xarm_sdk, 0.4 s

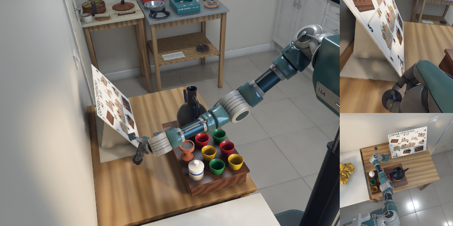R 709 -279 910, 48 -13 -87, -29 -96 -1, 7, tips 15 31 124, 16 62 126, 6 44 66, -10 40 58, -22 41 53. Base. Camera 775 615 1836, -19 -76 -63, -96 28 -6
arm.set_servo_cartesian([708.7, -279.4, 910.0, -179.2, -29.9, -17.0])
arm.set_gripper_position(59)
arm.move_thumb(15.1, 31.3, 124.1)
arm.move_index(15.8, 61.6, 125.6)
arm.move_middle(6.3, 44.3, 66.1)
arm.move_ring(-9.7, 40.4, 58.3)
arm.move_little(-21.5, 40.7, 53.1)
base.move(0.0, 0.0, 0.0)

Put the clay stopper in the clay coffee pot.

arm.set_servo_cartesian([667.1, -244.6, 967.5, -179.4, -29.8, -6.1])
arm.set_gripper_position(0)
arm.move_thumb(15.9, 41.7, 121.2)
arm.move_index(17.3, 50.7, 122.4)
arm.move_middle(6.3, 44.8, 63.4)
arm.move_ring(-9.7, 41.3, 56.7)
arm.move_little(-21.5, 41.7, 51.4)
base.move(0.0, -0.1, 0.0)
